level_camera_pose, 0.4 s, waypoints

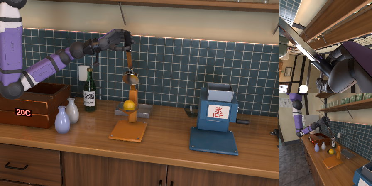R -31 240 1322, 85 4 -53, 47 -52 71, 23, tips 15 27 122, 21 69 123, 4 61 124, -12 65 120, -27 73 108. Base. Camera 706, 1 33 94, 100 -4 0
R492560581585504447547448571023t500500500i500500500m500500500r500500500l500500500 B500500500

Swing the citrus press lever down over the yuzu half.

R489577562585516450544426551017t500508500i500501500m500501499r500502500
